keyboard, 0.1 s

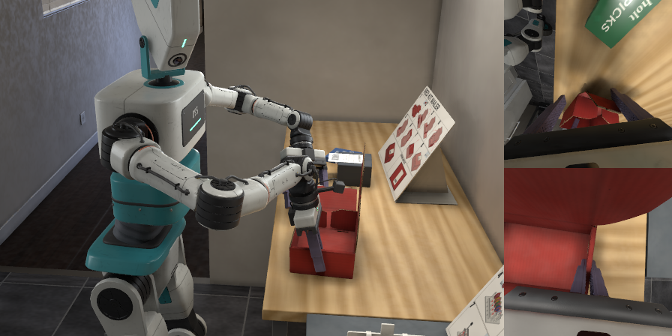R 173 800 1317, 25 97 -3, -19 2 -98, 9. L 165 785 1622, 7 78 -63, 92 20 34, 110. Base. Camera 830, 0 38 92, 100 -1 0

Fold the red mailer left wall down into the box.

R> w1 x9 L> a1 r6 s9 i3 l3 x1
